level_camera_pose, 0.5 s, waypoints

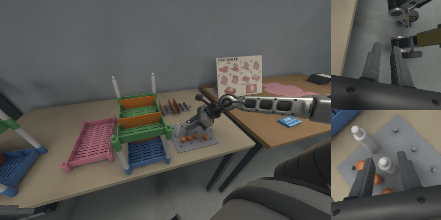R 115 392 391, -62 76 17, 26 0 97, 34. L -294 315 40, 55 82 15, 26 0 -97, 16. Base. Head -30 37. Camera 470, 0 61 80, 100 0 0
R529598348438576517526500597034 L427579260555582515526500403016 B500500500 E500500

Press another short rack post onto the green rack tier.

R526604349438576517526500596034 L426579260
